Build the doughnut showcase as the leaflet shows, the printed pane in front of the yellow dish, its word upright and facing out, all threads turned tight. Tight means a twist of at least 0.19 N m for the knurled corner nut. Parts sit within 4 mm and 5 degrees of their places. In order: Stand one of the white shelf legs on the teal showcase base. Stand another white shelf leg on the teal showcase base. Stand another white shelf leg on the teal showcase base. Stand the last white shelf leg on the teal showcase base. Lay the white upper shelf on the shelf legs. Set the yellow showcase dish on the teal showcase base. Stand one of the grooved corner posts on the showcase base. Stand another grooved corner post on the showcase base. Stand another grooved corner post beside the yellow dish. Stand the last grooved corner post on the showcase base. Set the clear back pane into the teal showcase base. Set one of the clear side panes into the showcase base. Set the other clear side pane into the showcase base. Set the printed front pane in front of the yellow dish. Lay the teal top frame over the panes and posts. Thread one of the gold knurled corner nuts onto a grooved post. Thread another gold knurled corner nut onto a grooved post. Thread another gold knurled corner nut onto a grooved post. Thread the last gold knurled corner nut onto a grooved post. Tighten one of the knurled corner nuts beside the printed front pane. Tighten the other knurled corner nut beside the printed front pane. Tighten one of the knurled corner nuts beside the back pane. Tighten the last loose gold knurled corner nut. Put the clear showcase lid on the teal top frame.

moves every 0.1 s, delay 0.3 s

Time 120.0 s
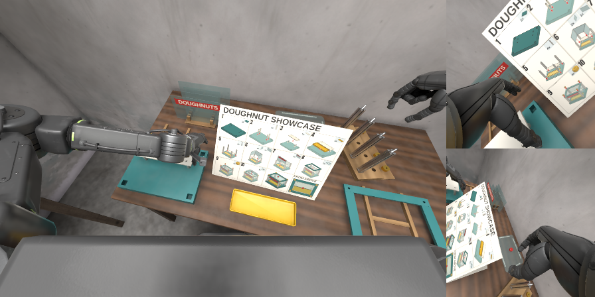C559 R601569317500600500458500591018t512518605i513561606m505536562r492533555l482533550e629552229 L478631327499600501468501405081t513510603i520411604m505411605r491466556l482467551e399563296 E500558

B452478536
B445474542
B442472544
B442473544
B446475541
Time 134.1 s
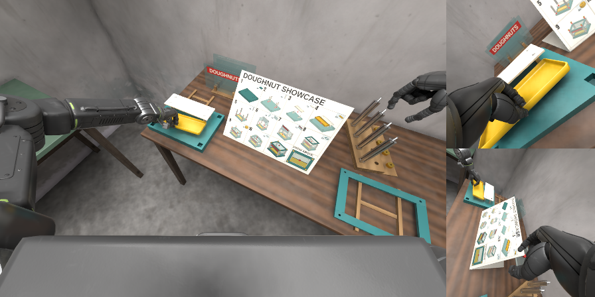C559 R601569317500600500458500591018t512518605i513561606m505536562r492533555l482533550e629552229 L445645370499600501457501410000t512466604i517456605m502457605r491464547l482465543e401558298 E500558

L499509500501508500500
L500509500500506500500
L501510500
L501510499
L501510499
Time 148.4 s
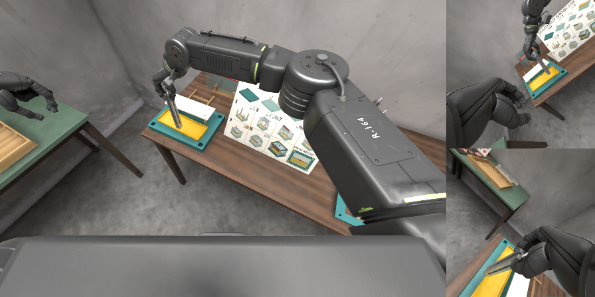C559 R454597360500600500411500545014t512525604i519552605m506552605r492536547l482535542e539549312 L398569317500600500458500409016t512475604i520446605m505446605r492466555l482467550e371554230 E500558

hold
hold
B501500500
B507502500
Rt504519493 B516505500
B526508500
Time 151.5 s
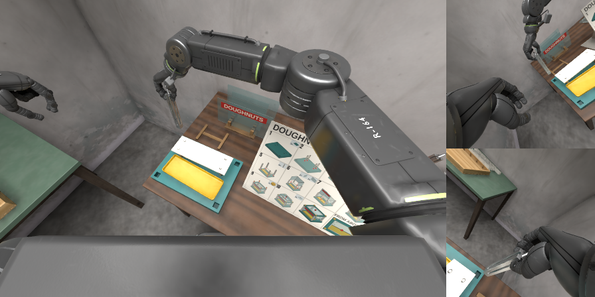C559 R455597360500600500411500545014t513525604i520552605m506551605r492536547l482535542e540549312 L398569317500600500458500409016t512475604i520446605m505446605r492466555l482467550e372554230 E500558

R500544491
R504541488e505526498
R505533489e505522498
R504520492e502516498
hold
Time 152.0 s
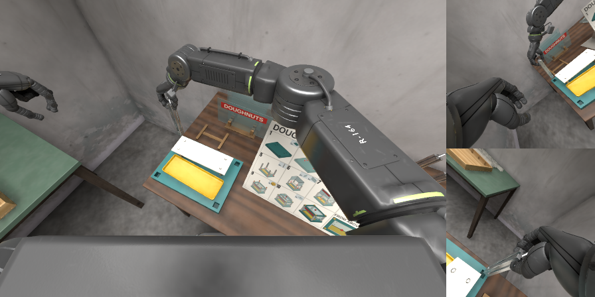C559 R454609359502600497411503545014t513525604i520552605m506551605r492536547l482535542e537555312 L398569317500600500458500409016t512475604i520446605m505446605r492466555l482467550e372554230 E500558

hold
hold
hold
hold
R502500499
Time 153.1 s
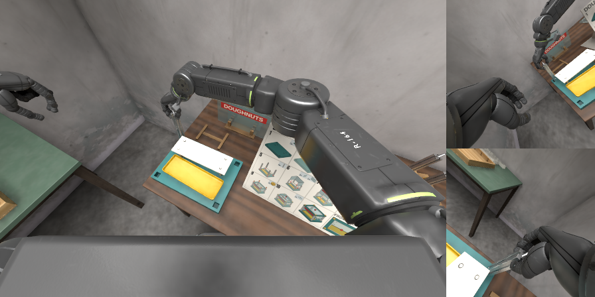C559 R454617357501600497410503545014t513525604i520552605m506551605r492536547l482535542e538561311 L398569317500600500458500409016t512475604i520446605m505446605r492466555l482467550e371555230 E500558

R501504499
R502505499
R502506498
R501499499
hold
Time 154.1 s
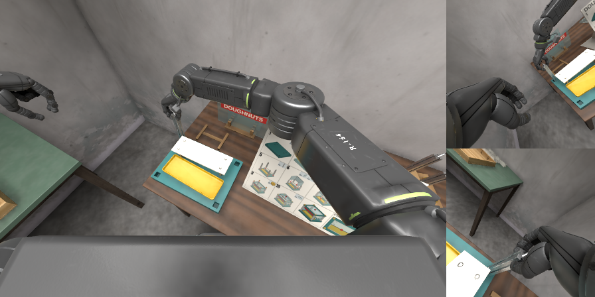C559 R454619358502600496411504545014t513525604i520551605m506551605r492536547l482535542e537563311 L398570317500600500458500409016t512475604i520446605m505446605r492466555l482467550e372554230 E500558

R502495498
R501490498
R501490498
hold
hold
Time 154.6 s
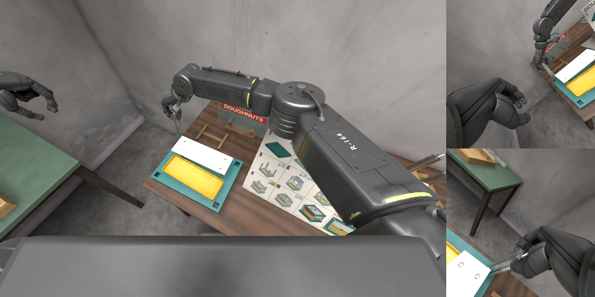C559 R454618358502600496411504545014t513525604i520551605m506551605r492536547l482535542e537563311 L398569317500600500458500409016t512475604i520446605m505446605r492466555l482467550e372555230 E500558

hold
hold
R501498499501500501500
R501498499503499501500
R501498499504499501500
R500498499504498501500
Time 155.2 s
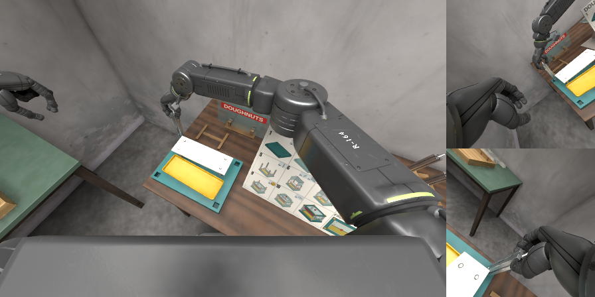C559 R454616358502600496411504545014t513525604i520551605m506551605r492536547l482535542e538561311 L398569317500600500458500409016t512475604i520446605m505446605r492466555l482467550e372555230 E500558

hold
hold
R501499498
hold
hold
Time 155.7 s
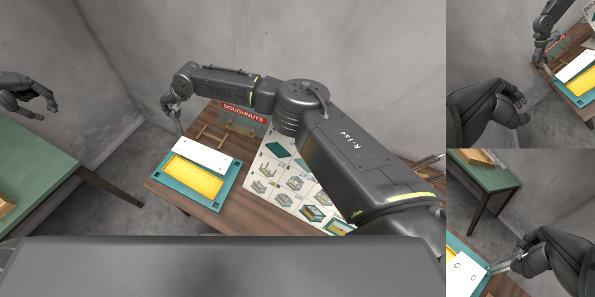C559 R454616358501600501410501543014t513525604i520551605m506551605r492536547l482535542e539561311 L398569317500600500458500409016t512475604i520446605m505446605r492466555l482467550e371555230 E500558

hold
R501501498
R501503498501500500500
R501504498
R501503498
R502503499
R502503499
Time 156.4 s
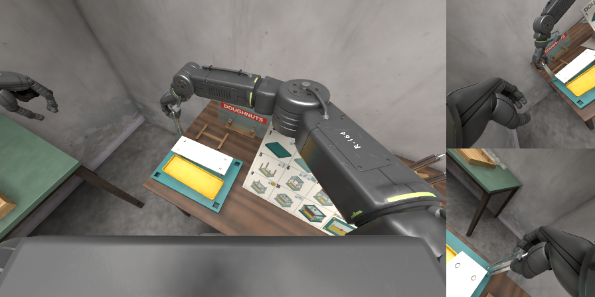C559 R454616358501600501410501543014t513525604i520551605m506551605r492536547l482535542e539562311 L398569317500600500458500409016t512475604i520446605m505446605r492466555l482467550e372555230 E500558

R502503499
R501504498
R501504498
R501505498
R501505499
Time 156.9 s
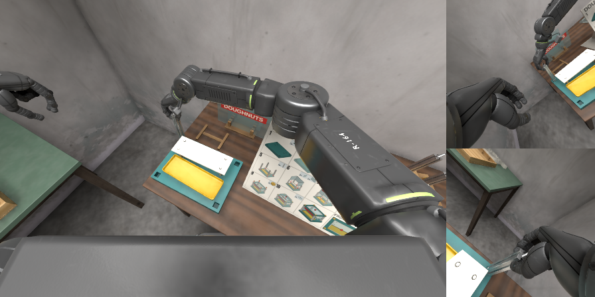C559 R454618358501600502410500543014t513525604i520551605m506551605r492536547l482535542e539563311 L398569317500600500458500409016t512475604i520446605m505446605r492466555l482467550e372555230 E500558

R501506499
R501506499
R501506498t502519494i498490497m499490495
R501505498
R501505498
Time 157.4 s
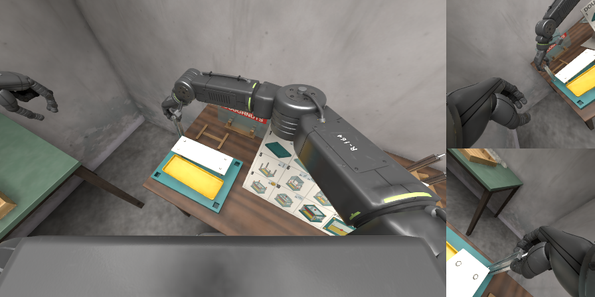C559 R454621358501600501410500543014t513525604i520551605m506551605r492536547l482535542e539564311 L398569317500600500458500409016t512475604i520446605m505446605r492466555l482467550e372555230 E500558

hold
hold
hold
hold
R501499499t501510497i499495498m499495498 L515499498500503500500t500506500i500495500m500494500
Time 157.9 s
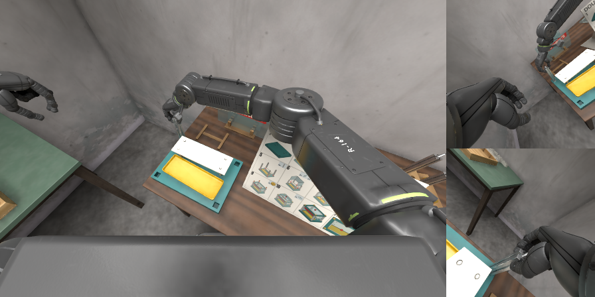C559 R454623358501600501410500543014t513524604i520551605m506551605r492536547l482535542e538566310 L398569317500600500458500409016t512475604i520446605m505446605r492466555l482467550e372555230 E500558

Rt500500499i500499500m500499500 L530499498500507500500t500511500i500489500m500489500
Rt500499500i500501500m500501500 L549499499500511500500t500511500i500489500m500489500
R502497499t500499500i500502500m500502500 L560499501501513500500
R502490499t500499500i500503500m500503500 L567499501501514500500
R502481498t500498500i500503500m500503500 L569499501500515500500
R501472498t500493500i500509500m500509500r500498502l500499503 L570499501500515500500
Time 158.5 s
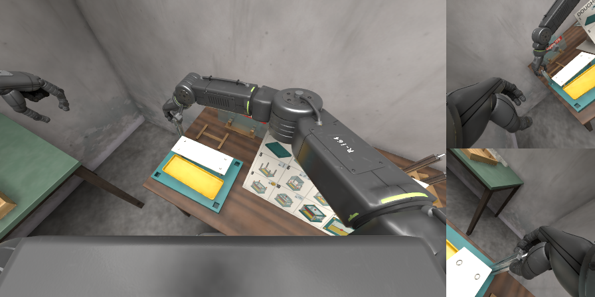C559 R454624358501600501410500543017t513522604i520552606m505551605r492536547l482535542e538566310 L403569317500600500454500411030t512482604i520439606m505439605r492466555l482467550e371553232 E500558

R503467497500501500500t500491500i500511500m500511500r500498503e506479505 L570499501500515499500
R513462495500502500500t500493500r500499505l500498505 L570500501500515499500
R527460492500504500500t500497500r500499504l500499502 L567499501500515499500e512473547
R543463488500506500500 L557499500500513499500e513474540
R554468484499508500500r500500502l501500501 L545499500501510499500
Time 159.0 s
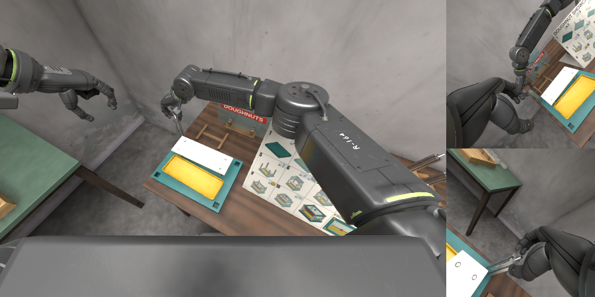C559 R454616358501600502410500543032t513516604i520561606m505561605r492535549l482534544e539562311 L432569318499600500436500423040t512487604i520434605m505434605r492466555l482467550e372545246 E500558

R561473482499508500500r500500502 L528499499
R564476481499508500500
R565478481499508500500r500500502l500500501e564485489
R565480480499509500500l500500501e564486483
R566481481499509500500l500500501e561486479
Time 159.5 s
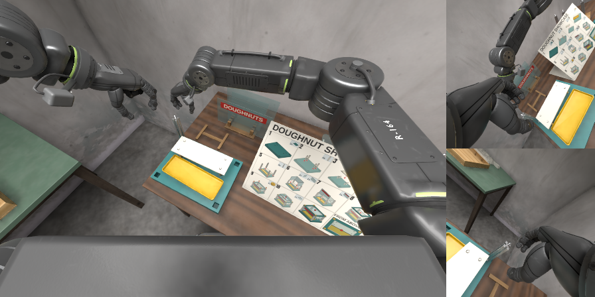C559 R469603353501600502414500551040t513513604i520566606m506565605r492534554l482533548e559552313 L453569319500600500424500435040t512487604i520434605m505434605r492466555l482467550e376535261 E500558

R567482481498509500500l500500501e558487475
R567482481498508499500l500500501
R567483481499508499500
R566483480499508499500 L501499499
R566483481499509500500
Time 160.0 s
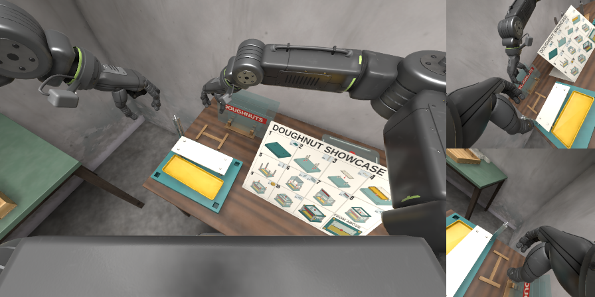C559 R496594346500600502421499561040t513513604i520566606m506565605r492534555l482533549e585546306 L454570319500600501424501435040t512487604i520434605m505434605r492466555l482467550e376535261 E500558

R566483481499509500500
R566484481499509500500
R566484481499508499500e541497448
R567485481499508499500e537497445
R567484481499508499500
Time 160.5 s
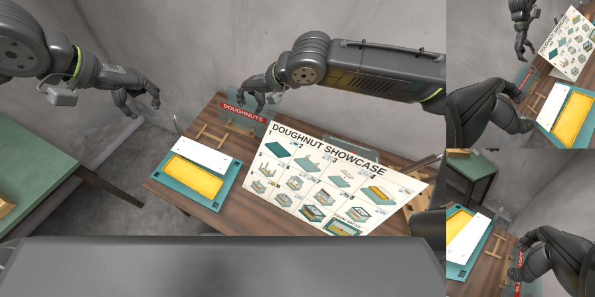C559 R522587339500600501429499570040t513513604i520566606m506565605r492534555l482533550e607543291 L454569319500600501424501435040t512487604i520434605m505434605r492466555l482467550e376535261 E500558

R566485481499509500500
R566485480499509500500
R566485481499509500500
R566485481499508500500
R566485481499508500500
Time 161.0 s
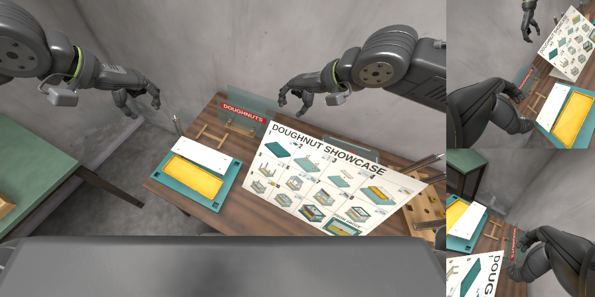C559 R549581332500600501437500578040t513513604i520566606m506565605r492534555l482533550e623543268 L454569319500600501424501435040t512487604i520434605m505434605r492466555l482467550e376535262 E500558

R566485481499509499500
R567485481500509499500
R566486481500509499500
R563486481500508500500
R553488484499507500500
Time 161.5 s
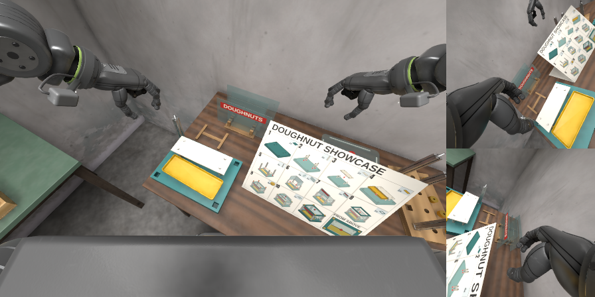C559 R575575325499600500447500585040t513513604i520566606m506565605r492534555l482533550e629546245 L454569319500600501424501435040t512487604i520434605m505434605r492466555l482467550e375535262 E500558

R541491487499505500500e498506482
R525495492e498504491
R513497496500502499500e499504496
hold
hold
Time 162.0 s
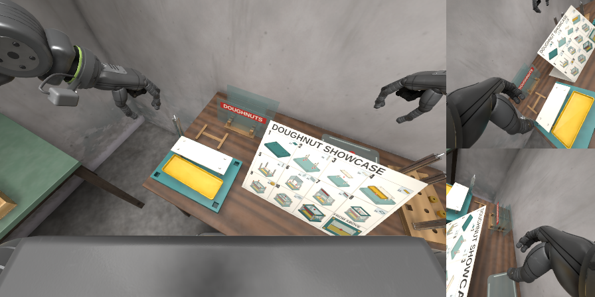C559 R599570318499600500457500590040t513513604i520566606m506565605r492534555l482533550e629549230 L454569320500600501424501435040t512487604i520434605m505434605r492466555l482467550e375535262 E500558

hold
hold
B500498499
B498493498
B496485495
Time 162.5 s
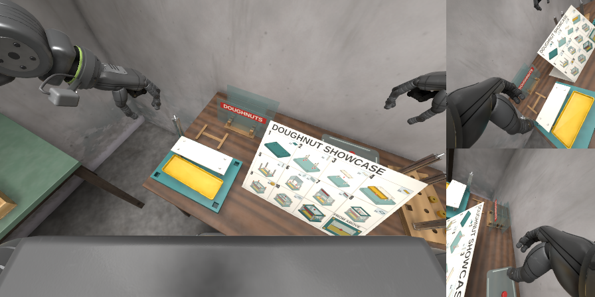C559 R602569317500600500458500591040t513513604i520566606m506565605r492534555l482533550e629550229 L454569320500600501424501435040t512487604i520434605m505434605r492466555l482467550e375535262 E500558

R502500498 B493476492
B491467489
B489459487
B488453484
B486447482
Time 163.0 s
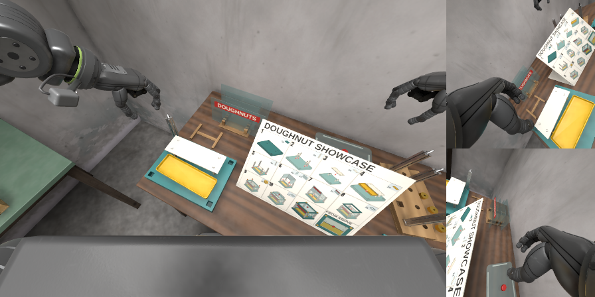C559 R602569317500600500458500591040t513513604i520566606m506565605r492534555l482533550e629550229 L455570319501600501424501435040t512487604i520434605m505434605r492466555l482467550e375535261 E500558

B484442481
B482438479
B482435478
B481433477
B481432477
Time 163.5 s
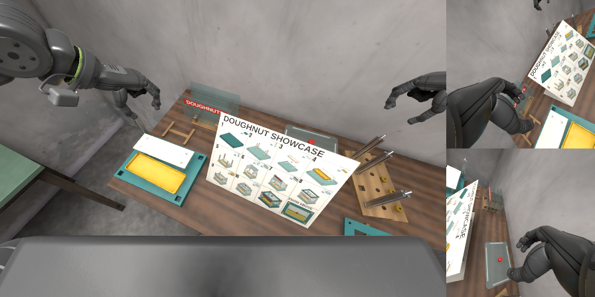C559 R602569317500600500458500591040t513513604i520566606m506565605r492534555l482533550e626550230 L454570319500600501424501435040t512487604i520434605m505434605r492466555l482467550e373535261 E500558

B481432477
B482434478
B482436479
B483440480
B484444481
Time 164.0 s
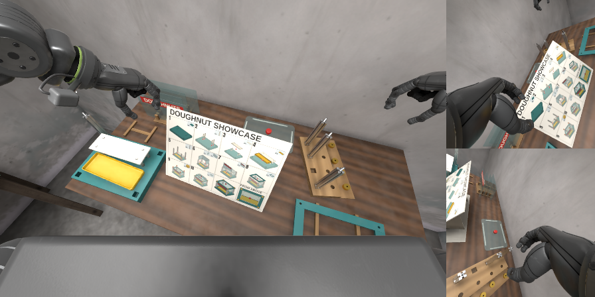C559 R602569317500600500458500591040t513513604i520566606m506565605r492534555l482533550e625550231 L454569319500600501424501435040t512487604i520434605m505434605r492466555l482467550e371535262 E500558

B486449483
B488455485
B490463487
B492471490
B495479493
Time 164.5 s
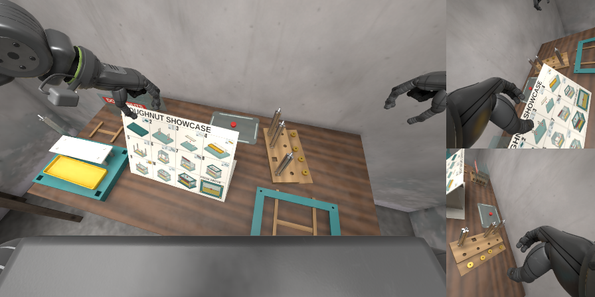C559 R602569317500600500458500591040t513513604i520566606m506565605r492534555l482533550e626550230 L454569320500600501424501435040t512487604i520434605m505434605r492466555l482467550e372535262 E500558

B497487496
hold
hold
hold
hold
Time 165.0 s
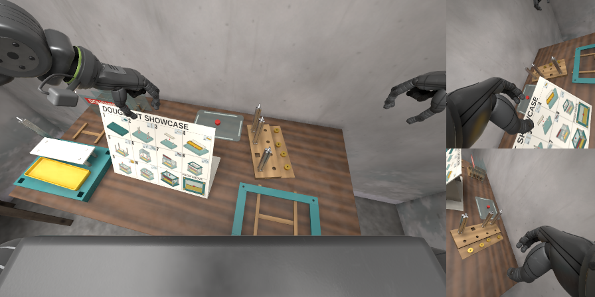C559 R601569318500600500458500591040t513513604i520566606m506565605r492534555l482533550e628550230 L454569320500600501424501435040t512487604i520434605m505434605r492466555l482467550e374535262 E500558

hold
L514503498500503500500
L528508498501506500500
L543514500501509500500
L553518501501511500500
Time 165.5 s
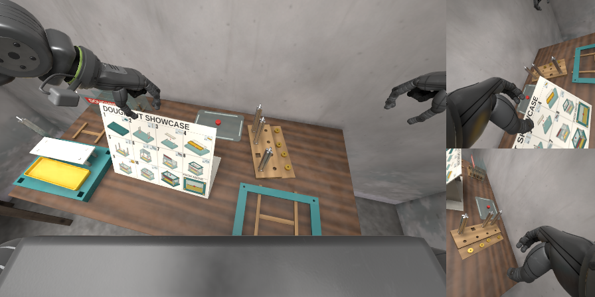C559 R602569317500600500458500591040t513513604i520566606m506565605r492534555l482533550e629550229 L454569320500600501424501435040t512487604i520434605m505434605r492466555l482467550e376535262 E500558

L559520501500512500500e533484551
L562521500500513499500e539486552
L563522500500513499500e544489552
L563522500500514499500e547495550
L562523501500514499500e551499548
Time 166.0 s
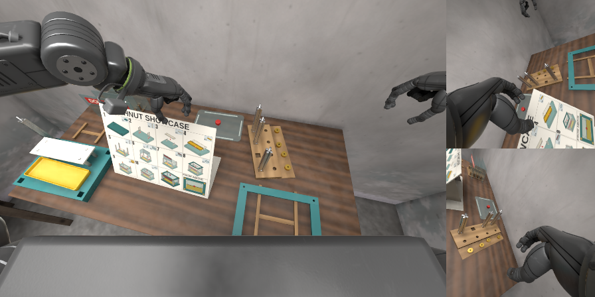C559 R602569317500600500458500591040t513513604i520566606m506565605r492534555l482533550e629550229 L473576320499600501416500446040t512487604i520434605m505434605r492466555l482467550e383531276 E500558

L561523501501514499500
L561524501501513499500
L561524500501513499500
L561525500500513499500
L560526501501513499500e559517528
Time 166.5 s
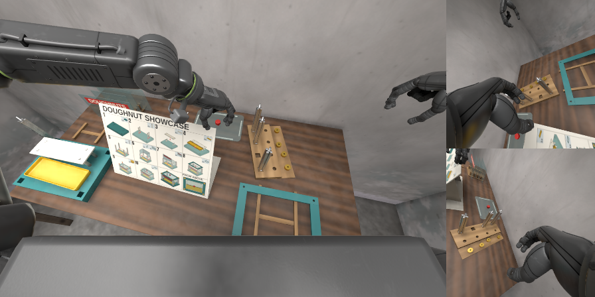C559 R602569317500600500458500591040t513513604i520566606m506565605r492534555l482533550e629550229 L498585321499600501407500464040t512487604i520434605m505434605r492466555l482467550e402528296 E500558

L560528501501513499500e561520524
L558530501501513499500e559522519
L554533501501513499500
L547535501501512499500
L533534500501509499500
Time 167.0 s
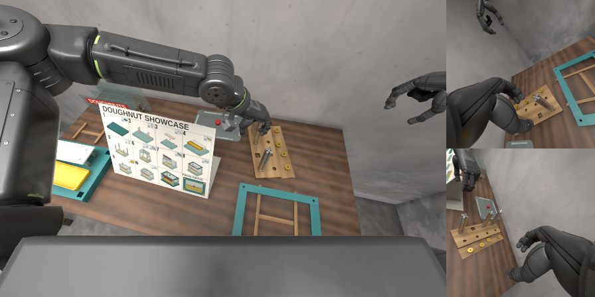C559 R602569317500600500458500591040t513513604i520566606m506565605r492534555l482533550e628550228 L523596322499600501402500481040t512487604i520434605m505434605r492466555l482467550e426533309 E500558

L518531500
L506521499501503499500
hold
hold
hold
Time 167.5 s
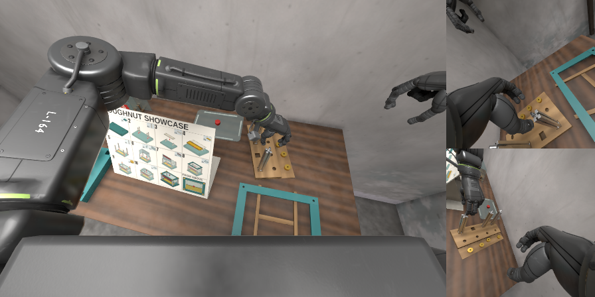C559 R602569317500600500458500591040t513513604i520566606m506565605r492534555l482533550e628550228 L539609322500600501400500495040t512487604i520434605m505434605r492466555l482467550e443544314 E500558

hold
L498509501500499500500
L497519501499499500500
L497528501e504515500
L498531500
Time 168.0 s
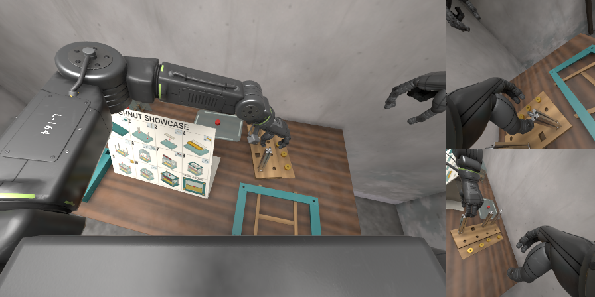C559 R602569317500600500458500591040t513513604i520566606m506565605r492534555l482533550e628550229 L539611322500600501400500496040t512487604i520434605m505434605r492466555l482467550e444546314 E500558

L499529499
L499525499
L499516499
hold
L499502499
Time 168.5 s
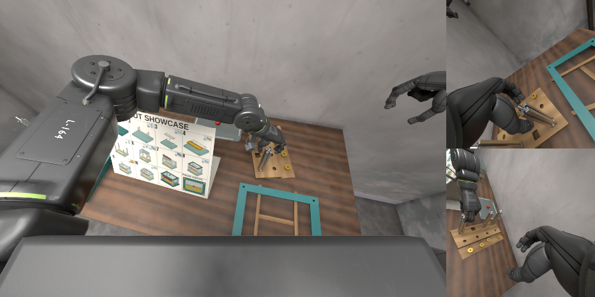C559 R602569317500600500458500591040t513513604i520566606m506565605r492534555l482533550e628550229 L538621323500600500400500495040t512487604i520434605m505434605r492466555l482467550e446552314 E500558

hold
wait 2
Lt501494500i500505500m500505500
hold
Li500505500m500505500
Lt500496500i500506500m500505500
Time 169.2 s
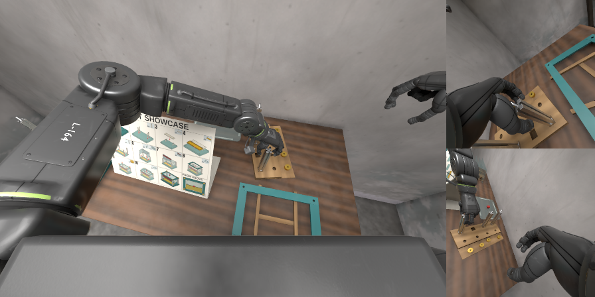C559 R602569317500600500458500591040t513513604i520566606m506565605r492534555l482533550e628550229 L538625323500600500400500495040t512487604i520434605m505434605r492466555l482467550e446555314 E500558

Lt500496500i500505500m500505500
Li500506500m500505500
Lt500496500i500506500m500506500
Lt500496500i500506500m500505500
Lt500496500i500506500m500506500
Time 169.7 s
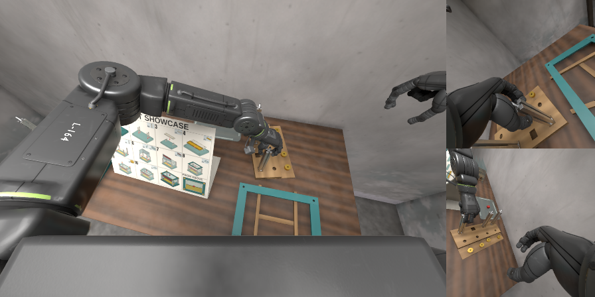C559 R602569317500600500458500591040t513513604i520566606m506565605r492534555l482533550e628550229 L538625323500600500400500495025t513480604i520443606m505442605r492466555l482467550e446555314 E500558

Lt500499500i500502500m500501500
Lt500491498i499505498m500504498l500500499
Lt501483495i499508497m500506497r500500498l500500498
Lt502477492i498510496m500509495
Lt502479492r500500497l500500498
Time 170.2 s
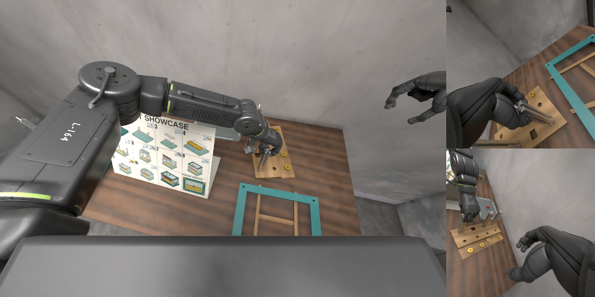C559 R602569317500600500458500591040t513513604i520566606m506565605r492534555l482533550e628550229 L538625323500600500400500495017t513478605i520448606m505448606r492466555l482467550e446555314 E500558

L499494499t503478493i498512496m499510496l501500498
L499485499r500500498
L499473499500499500500r500500498l500500498
L499461499500497500500e495475501
L499449498500494500500t502479492r500500498l500500498e495467500
L499438499500492500500e493458498
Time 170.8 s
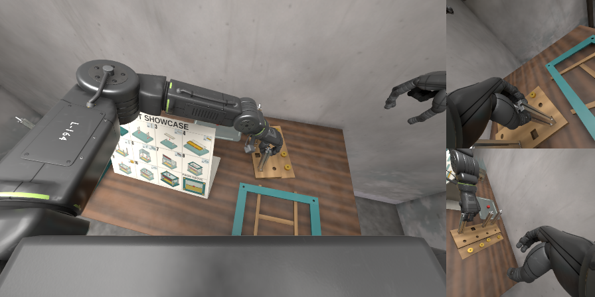C559 R602569317500600500458500591040t513513604i520566606m506565605r492534555l482533550e628550228 L538623323500600500400500495014t513476605i520449606m505449605r492467552l483467547e446554314 E500558

L499432499500490500500r500500498l500499498e493456496
L499429498500490500500e494456494
L499429498500489500500e496459493
L499429498500490500500r499499499l500499499e496459491
L496430498500490500500e495460489
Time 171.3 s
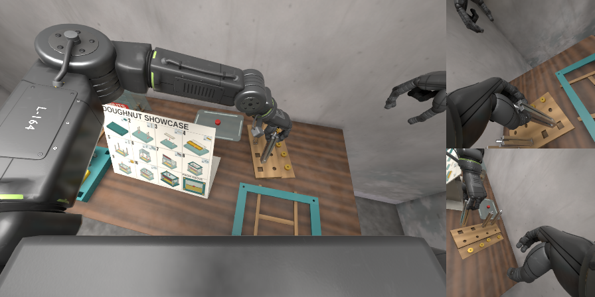C559 R602569317500600500458500591040t513513604i520566606m506565605r492534555l482533550e628550228 L538601323500600500401500485014t513476604i520449606m505449605r492467549l482466544e443540313 E500558

L491432496500490500500e491462487
L477443493500489500500e479467486
L459459488500489500500r500499499e462474484
L442475486500489500500e447481481
L433485485499490500500e440489478
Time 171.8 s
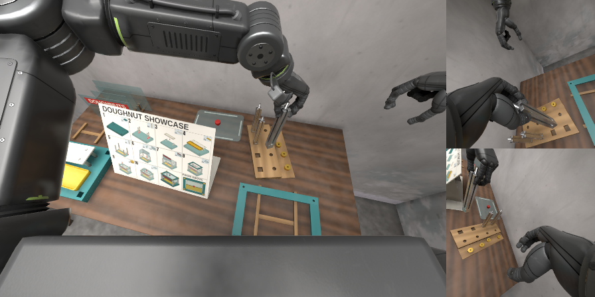C559 R602569317500600500458500591040t513513604i520566606m506565605r492534555l482533550e628550228 L537573323500600501404500471014t513475604i520449606m505449606r491466548l482465543e441523309 E500558

L429490486499490500500e437494474
L429493487499490501500
L429495488499490501500
L429496490499490501500
L428497492499490501500e440514458
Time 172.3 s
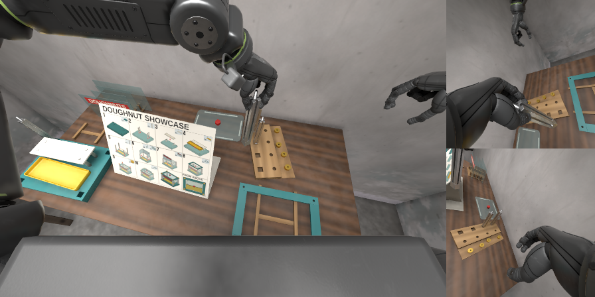C559 R602569317500600500458500591040t513513604i520566606m506565605r492534555l482533550e629550229 L514563318501600501410501457014t513475604i520449606m505449606r492465547l482465543e420515301 E500558

L427497495500489501500
L427498497500489501500
L427498499500489501500
L428499501499490501500
L428500503499490501500
